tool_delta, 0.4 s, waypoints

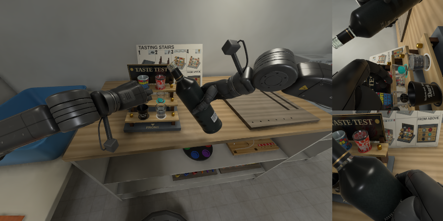R 104 256 312, -63 76 -16, 4 24 97, 58, tips 15 11 124, 21 84 125, 4 85 125, -13 88 121, -28 99 105. L -100 259 345, -11 62 77, -91 26 -33, 44, tips 15 -17 124, 24 -77 125, 6 -77 125, -10 -40 66, -22 -40 59. Base. Head -9 34. Camera 419, 1 67 74, 100 -2 0

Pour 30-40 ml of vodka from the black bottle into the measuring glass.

R519501459494505489485t503537492i499477497m501487499r500494499l500501500 L500500499500500500501t500499500i500500500m500500500r500500500l501500500 B500500500 E500499
